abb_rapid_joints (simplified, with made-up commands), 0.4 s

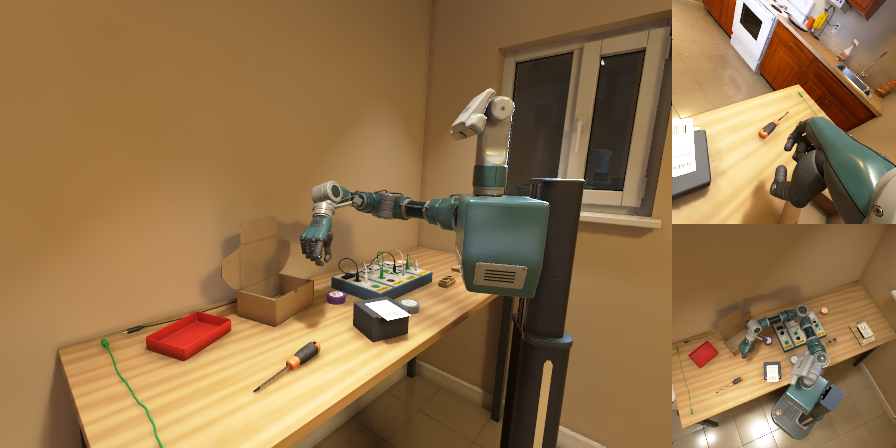R joints 89 38 -79 104 110 -67 -21, 464 24 190, -10 2 -100, 7 100 1, 13, tips 18 27 106, 18 66 108, 6 44 74, -10 40 66, -21 39 60. Torso joints 668. Base. Camera 201 873 453, 26 -95 -16, -96 -26 2
MoveAbsJ [88.9,38.3,-79.3,103.7,109.7,-66.6,-21.1], v10, fine, tool0;
g_MoveTo 12.7;
Set_thumb [17.6,27.4,106.1];
Set_index [17.7,66.3,107.7];
Set_middle [6.4,44.0,73.9];
Set_ring [-9.7,39.9,66.2];
Set_little [-21.0,38.7,59.5];
Set_torso [667.9];
Set_base [0.0,0.0,0.0];

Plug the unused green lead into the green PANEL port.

MoveAbsJ [88.8,38.6,-79.2,103.9,109.8,-66.6,-21.2], v300, fine, tool0;
g_MoveTo 12.5;
Set_thumb [17.5,27.2,106.2];
Set_middle [6.4,44.0,73.4];
Set_ring [-9.8,40.2,65.5];
Set_little [-20.7,38.6,59.5];
Set_base [38.4,109.6,-0.2];
